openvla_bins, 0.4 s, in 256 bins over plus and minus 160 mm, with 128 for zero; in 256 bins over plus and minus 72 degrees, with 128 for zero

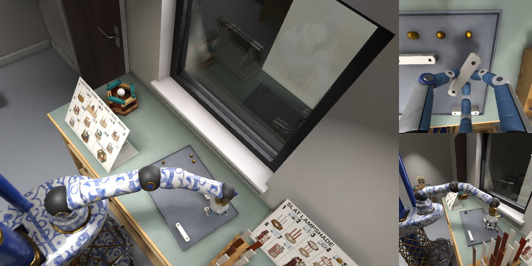R 74 377 1398, -14 53 84, 5 85 -53, 22, tips 0 -22 146, 14 11 145, -14 10 145. Base. Camera 1423, 15 -53 -83

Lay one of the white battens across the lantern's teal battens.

88 54 143 127 131 133 13 128 128 128 128 128 128 128 128 128 128 128 128
